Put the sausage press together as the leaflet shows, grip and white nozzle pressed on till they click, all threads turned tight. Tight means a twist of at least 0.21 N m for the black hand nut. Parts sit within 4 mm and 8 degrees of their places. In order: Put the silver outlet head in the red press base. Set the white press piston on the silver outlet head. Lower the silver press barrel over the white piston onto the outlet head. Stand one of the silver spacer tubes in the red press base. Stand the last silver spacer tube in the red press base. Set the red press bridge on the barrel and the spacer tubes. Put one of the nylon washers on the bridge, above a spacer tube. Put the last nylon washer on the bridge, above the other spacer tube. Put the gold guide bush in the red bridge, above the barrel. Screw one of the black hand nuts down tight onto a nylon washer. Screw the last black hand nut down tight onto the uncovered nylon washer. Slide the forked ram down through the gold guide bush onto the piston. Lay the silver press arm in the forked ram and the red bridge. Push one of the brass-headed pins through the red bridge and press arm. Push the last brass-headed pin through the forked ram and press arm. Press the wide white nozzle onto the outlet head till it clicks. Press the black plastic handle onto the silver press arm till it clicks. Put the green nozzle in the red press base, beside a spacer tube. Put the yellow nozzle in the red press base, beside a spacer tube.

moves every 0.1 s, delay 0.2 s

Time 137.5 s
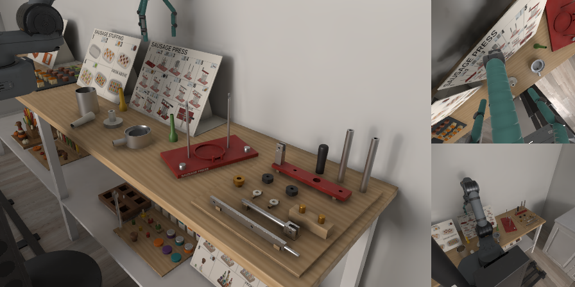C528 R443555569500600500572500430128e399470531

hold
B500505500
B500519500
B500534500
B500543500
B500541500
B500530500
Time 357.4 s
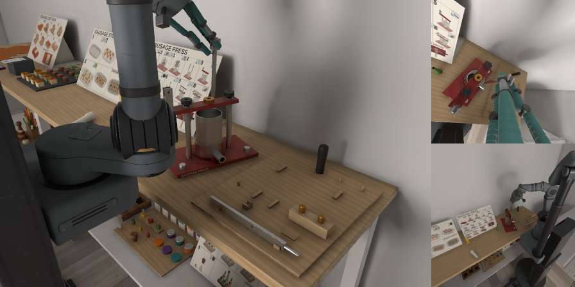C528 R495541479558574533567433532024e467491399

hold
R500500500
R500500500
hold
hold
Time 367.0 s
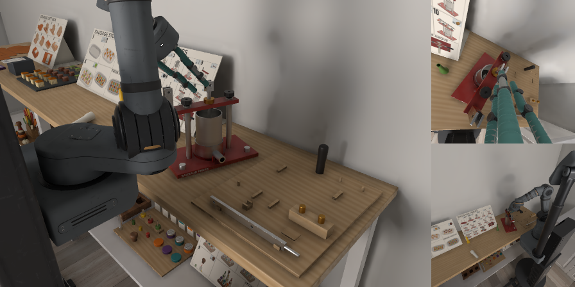C528 R489568474556577530578438512035e466491399

R513509461515534520500
R513511463514535520500
R514514464513536519500
R514517462511537518500
R513521462510538518500
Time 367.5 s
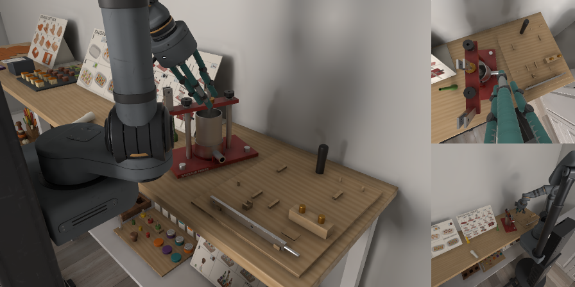C528 R496574453541588522580476445035e467490381

R513524463509537517500
R514527463507538515500
R514529462506539515500
R513533463505539514500
R513536462503540513500
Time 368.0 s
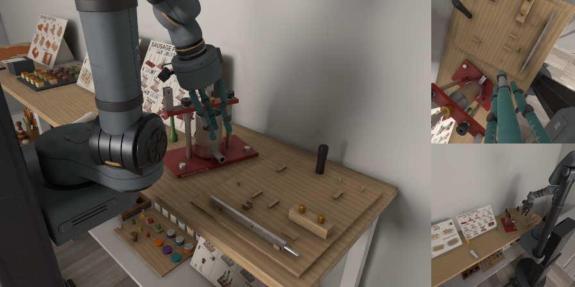C528 R504588433524596513524507403035e464490375

R514538462501540512500
R514540463500540511500e526509514
R512538467499536510500
R509533472498530507500
R508527480498523505500
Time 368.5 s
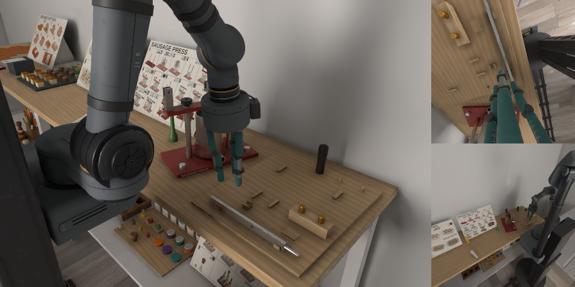C528 R511609413506600504450506414035e475494383

R505522486498516503500
R503515491499509501500
R501507496499503500500
hold
hold
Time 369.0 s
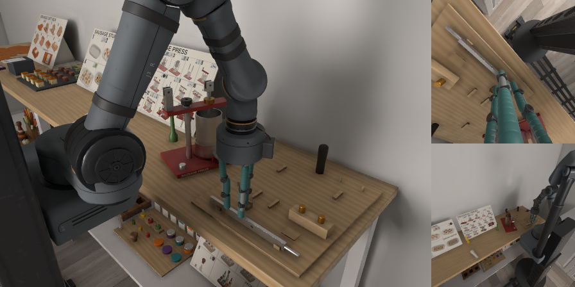C528 R514619406500600500428500430035e485498386

hold
R499507500
R499515500
R500517500
R501514500500500500465
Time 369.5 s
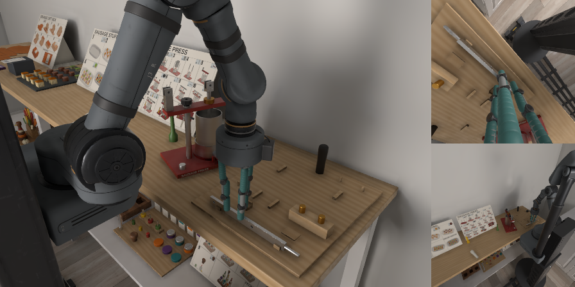C528 R514623406500600500429500430035e487500387

R500508500
hold
R500500500
hold
hold
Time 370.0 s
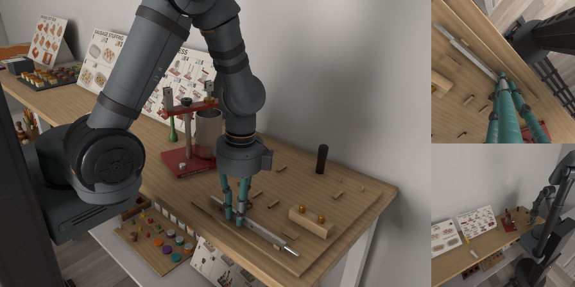C528 R514626406500600500429500430016e490502389

hold
hold
hold
hold
hold
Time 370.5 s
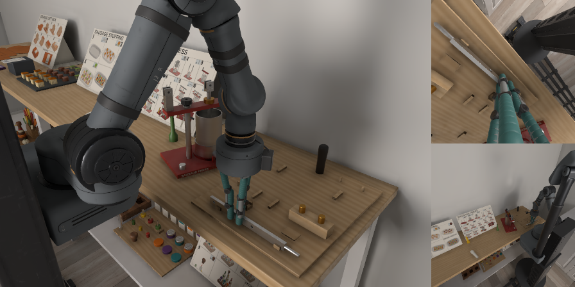C528 R514626406500600500429500430015e490502389

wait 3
R500499500
R500490500
R499479502500499500500
R496469509500495500500
R493461518500491500500
R490456527500486500500
R488455533499483500500
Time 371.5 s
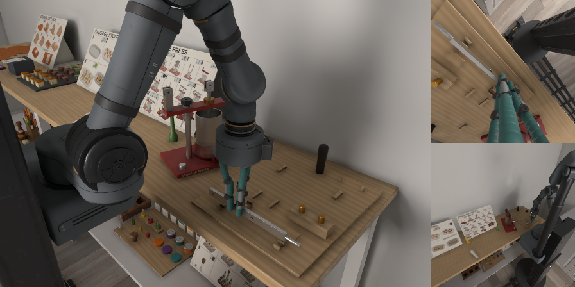C528 R513616408500600500432500426015e481496386

R487455536499482500500
R486456537500482501500
R485456539500481501500
R485458540500480500500
R484461542500479500500
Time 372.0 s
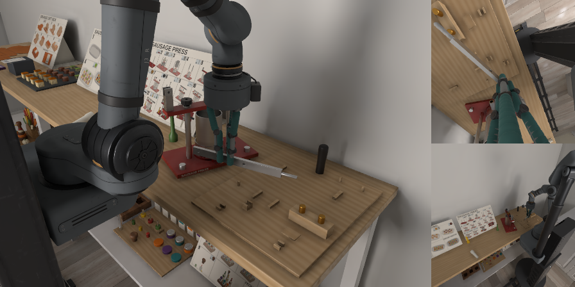C528 R506591426500600500459500409015e472491386

R483462544500478501500
R483465546500477501500
R482470548500476500500
R481474550500475500500
R480477551500475500500
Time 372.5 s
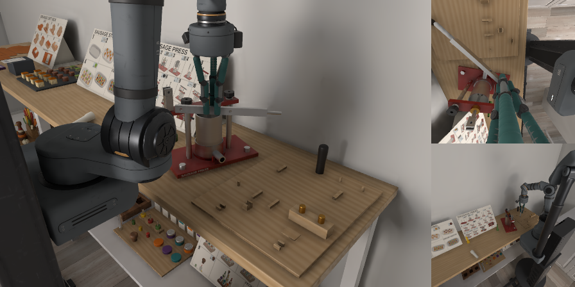C528 R495569452500600500504500400015e473491398

R482483548500476500500
R484488543501479500500
R488496531501485499500
R492501519501490499500
R497502509501495500500
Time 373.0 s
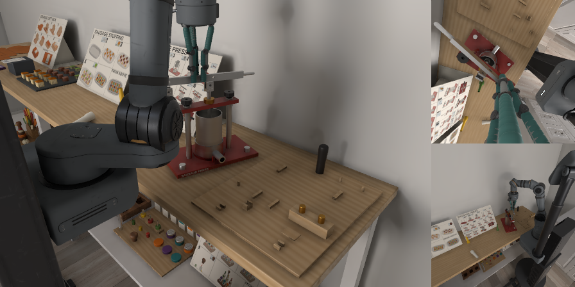C528 R486561475499600500541500409015e474493418

hold
hold
hold
hold
hold
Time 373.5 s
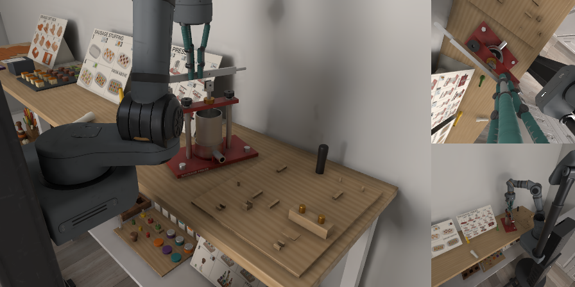C528 R485562478500600500547500412015e474493420

R500501500505500501500
R500503499509500503500
R501502498510500505500
R501502499509500505500
R500502500
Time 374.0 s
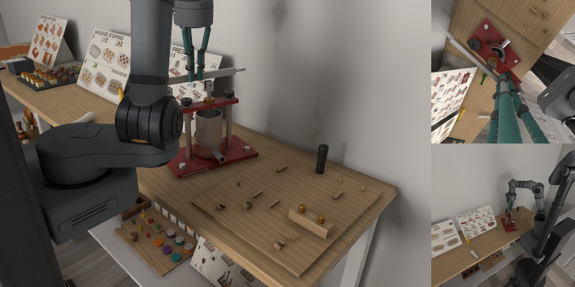C528 R485563478494599511547513413015e475493414

R500502500502500500500
R500502500
R500503499
R501502498499500499500
R501500498498500499500
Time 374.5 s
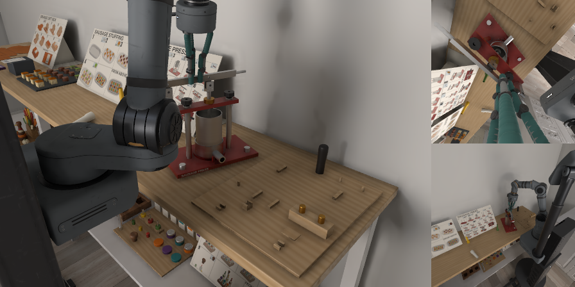C528 R485565478493599514547516413015e475492410

R500501500495500497500
R500501501492500496500
R499502502491500496500
R499504502493500496500
R500504501495500498500
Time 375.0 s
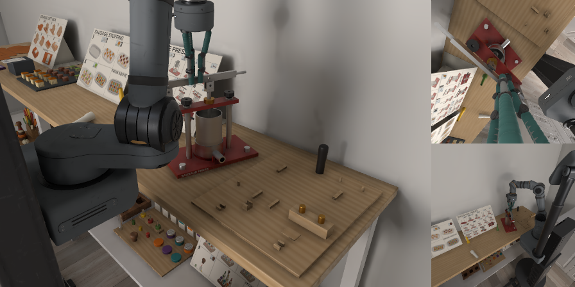C528 R485565478499600505547505412015e474493417

hold
hold
hold
R500499499
R499495499
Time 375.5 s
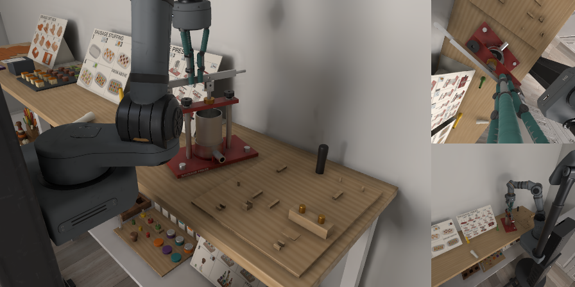C528 R485565478501600502547501412015e474493419

R500491500
R500489500
hold
R500497500
hold
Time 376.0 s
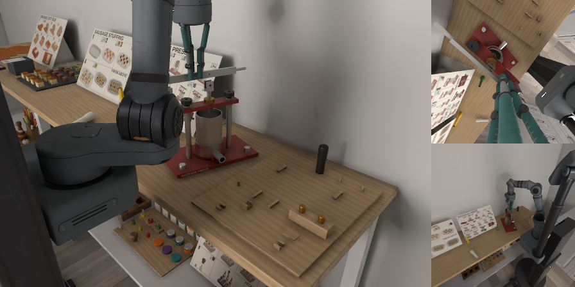C528 R485562478500600501547500412015e474493420

hold
R500501500496500498500
R500503501492500496500
R500504502491500495500
R499504501492500495500e498508520
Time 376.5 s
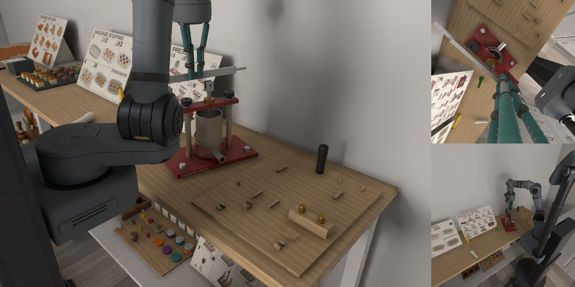C528 R485562478503600495547494412015e474494424

R500502499495500497500e499506513
R500502499
R500503500
R500503500
R499501501501500500500
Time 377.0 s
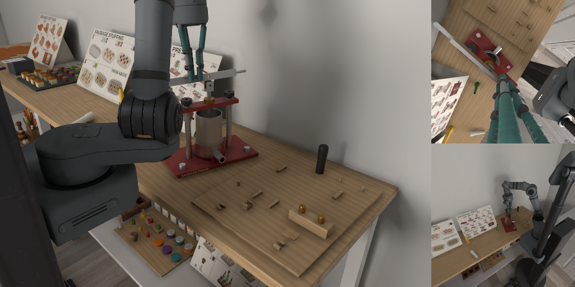C528 R485565478507599487546485413015e473496430

R499500502502500501500
R499501501506500503500
R500501499509500504500
R500501498509501504500
R500502498507500503500
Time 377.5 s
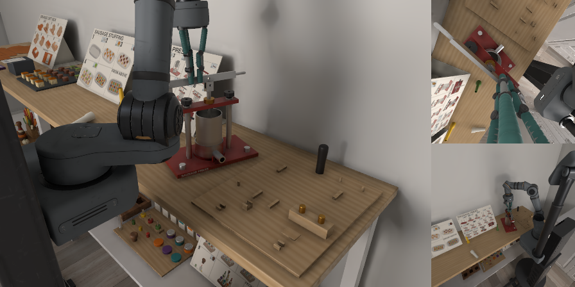C528 R485566478503600494547494412015e474495424

hold
hold
hold
R500503500
R500507500
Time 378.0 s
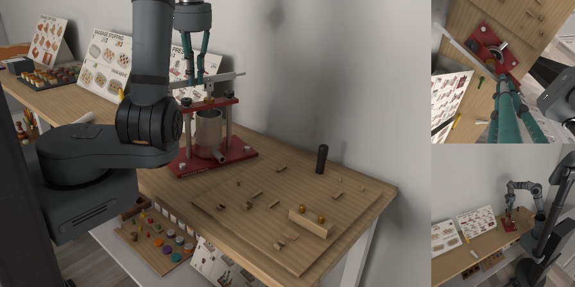C528 R485566478500600500547500412015e474494420

R500508500
R501507500
hold
hold
hold
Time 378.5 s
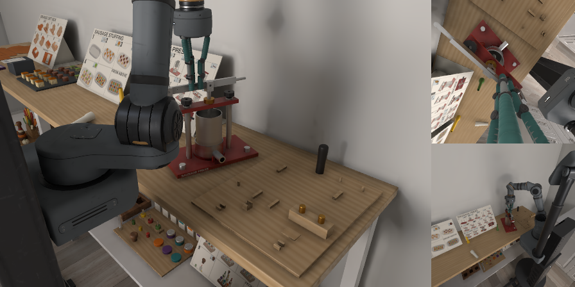C528 R485570478500600500547500412015e474495420

R499500500500500500510
hold
hold
hold
hold
hold
